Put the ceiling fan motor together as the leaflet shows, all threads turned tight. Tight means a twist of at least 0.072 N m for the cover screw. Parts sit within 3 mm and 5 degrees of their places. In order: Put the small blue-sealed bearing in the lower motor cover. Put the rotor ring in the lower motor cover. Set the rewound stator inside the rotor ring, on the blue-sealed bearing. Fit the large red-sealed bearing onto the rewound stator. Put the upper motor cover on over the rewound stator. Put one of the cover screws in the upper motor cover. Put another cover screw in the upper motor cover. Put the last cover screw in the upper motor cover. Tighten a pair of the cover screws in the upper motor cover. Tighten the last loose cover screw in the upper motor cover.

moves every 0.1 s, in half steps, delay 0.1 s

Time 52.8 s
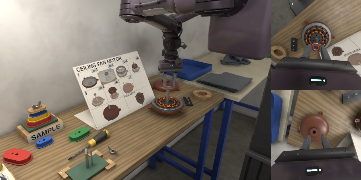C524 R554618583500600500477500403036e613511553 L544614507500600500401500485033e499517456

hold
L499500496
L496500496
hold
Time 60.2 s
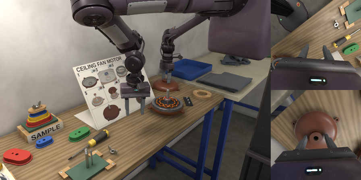C524 R552638586500600500533500405062e600524547 L500618445500600500401500485048e475509386

R503498497500500500460
hold
R503498497500500500460
R504498499500500500490
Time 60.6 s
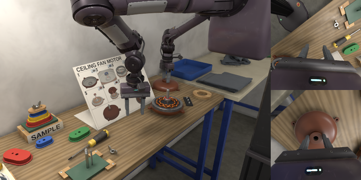C524 R552638585500600500533500405046e600524547 L500618445500600500401500485048e475509386

R504498499500500500490
R504498499500500500490
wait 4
R503476497
R503452495
R501420480501504501500
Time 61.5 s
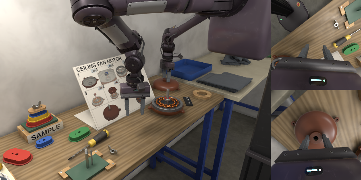C524 R552634586500600500533500405046e603520548 L500618445500600500401500485048e475509386

R504400459500506500500
R502398436500510500500
R501412416500514500500
R500420409499514501500
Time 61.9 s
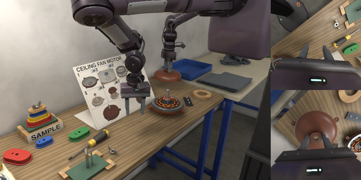C524 R553614573500600501525501403046e615508554 L500618445500600500401500485048e475509386

R500424409497514500500
R500442412499514499500e510476502 Le500502506
R501464422499514499500e500484500
R502494451e494500500
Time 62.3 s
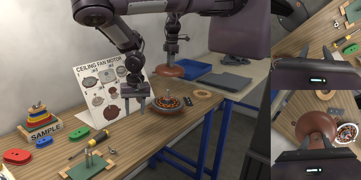C524 R552602555500600501515501401046e620502554 L500618445500600500401500485048e475510386

R501516477499502501500e490510498
R502516493
hold
hold
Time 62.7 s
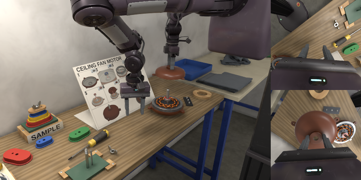C524 R552605553500600500514500401046e620504554 L500618445500600500401500485048e475510386

hold
hold
hold
hold
R499496499
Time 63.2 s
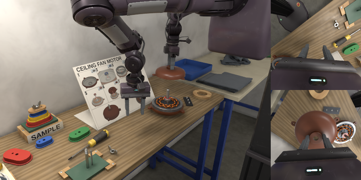C524 R552605552500600500514500401046e620503554 L500618445500600500401500485048e475510386

hold
hold
hold
hold
hold
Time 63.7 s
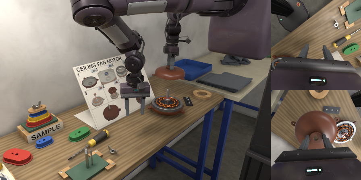C524 R552605552500600500514500401046e619504554 L500618445500600500401500485048e475510386

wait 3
R500496479
R496496456500496500500
R490494434500494500500
R486494421500494500500
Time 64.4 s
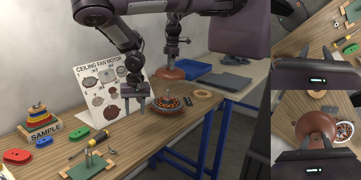C524 R551605546500600500516500401046e618504554 L500618445500600500401500485048e475510386

R485494414500492500500
R487496413500492500500
R485496414500492500500e450502488
R487496416499492499500
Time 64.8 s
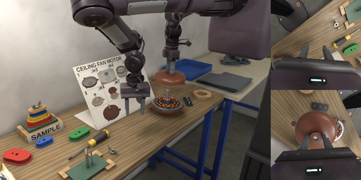C524 R547604528500600500521500402046e609505552 L500618445500600500401500485048e475510386

R488494417500492500500
R488496420500492500500
R491504439500494500500
R495512461500496500500
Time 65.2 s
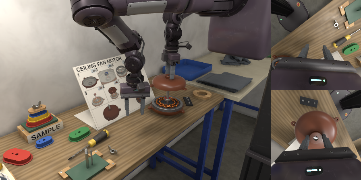C524 R544605510500600500527500404046e599507549 L500618444500600500401500485048e475510386

R500524482
R502536496
R504548502
R504554502e491526492
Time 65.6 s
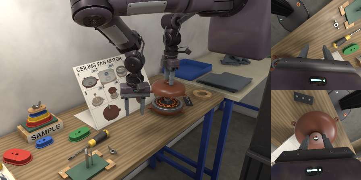C524 R543612507500600500528500404046e596513547 L500618445500600500401500485048e475510386

R503548500e491522492
R503538500e495520494
R504530499e495518494
R503520500e496512496
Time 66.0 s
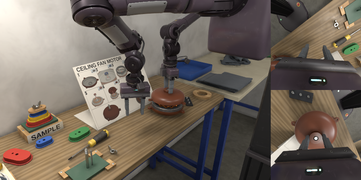C524 R543623507501600500528500404046e595517546 L500618445500600500401500485048e475510386

R503508500e497506497
R503500500e499502499
Re500502500
hold
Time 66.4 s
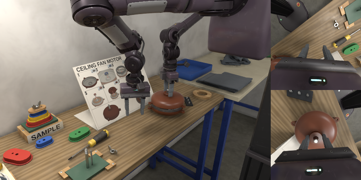C524 R543625507500600500528500404046e595519545 L500618445500600500401500485048e475510386

hold
R503504500
R503514500500500503500
R503520500
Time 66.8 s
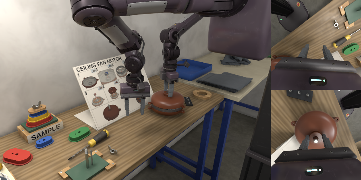C524 R543626507500600500528500404046e595520545 L500618444500600500401500485048e475510386

R503520500
R504518499
R504516499
R504516499
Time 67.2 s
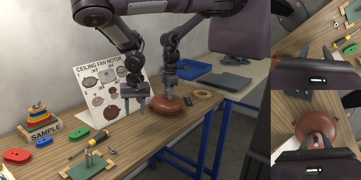C524 R543630507499600500528501404046e595522545 L500618444500600500401500485048e475510386

hold
hold
R506504500
R506500500501500499517e493494498
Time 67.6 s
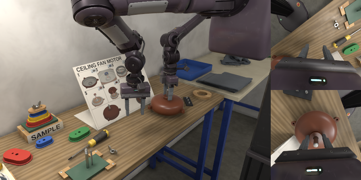C524 R543630507499600500528500404046e595522545 L500618444500600500401500485048e475510386

R506498500
hold
R504498499500500500500
hold
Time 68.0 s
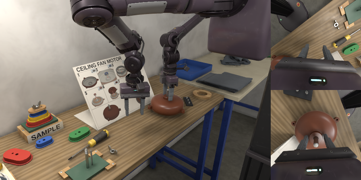C524 R543630507500600500528500404062e594521545 L500618444500600500401500485048e475510386

hold
R503496500 L503496497
R503478500 L499480487
R503454500 L493468471
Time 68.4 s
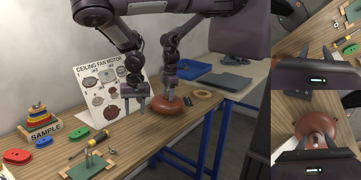C524 R543629507500600500528500404063e595520545 L500617444500600500401500485048e476509384

R504424499 L481480439
R513408502500496500487 L474500416
R539438514500478500500e534454521 L483518435
R571488528500460500475 L493526468
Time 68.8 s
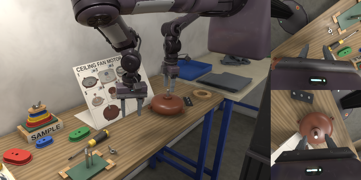C524 R545613508499600500531501405063e600511549 L495615431500600500401500485048e482508367

R585532539499452499500 L499518493
R588558542499452499478
R588568539500452500500
R582568532501454501495
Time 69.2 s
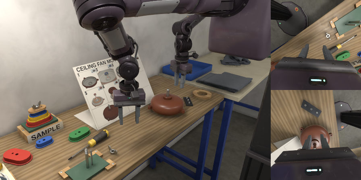C524 R563621516500600500562500422025e616512553 L495618429500600500401500486048e482508367

R562570522501464501500e548538500
R543572515501476499500e530550495
R522558510500486500500e509540492
R507538505
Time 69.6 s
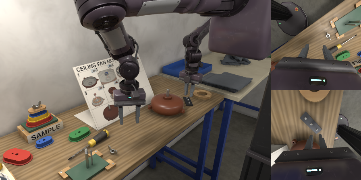C524 R575637521500600500579500439020e623520553 L495618428500600500401500485048e482508367

R503518500
R501504499
hold
hold
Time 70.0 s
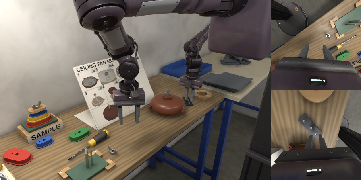C524 R575640521500600500580500440020e623521553 L495618429500600500401500485048e482508367

hold
hold
R501500501
hold
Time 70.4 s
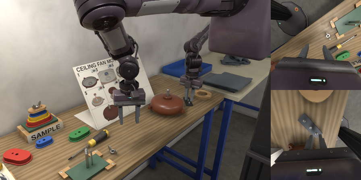C524 R575640521500600500580500439020e623521553 L495618429500600500401500485048e482508367

hold
hold
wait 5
R506508498
R507518496501500499500
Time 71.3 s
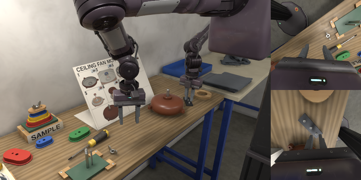C524 R575641521500600500580500439020e623522553 L495618429500600500401500485048e482508367

R504520496
R501516499
hold
hold
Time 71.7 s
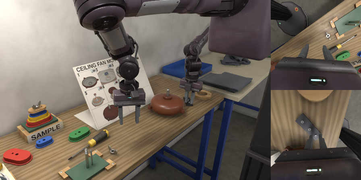C524 R576645521500600500580500440020e622524552 L495618429500600500401500485048e482508367

hold
R501500499500500500480
hold
hold
R503498500
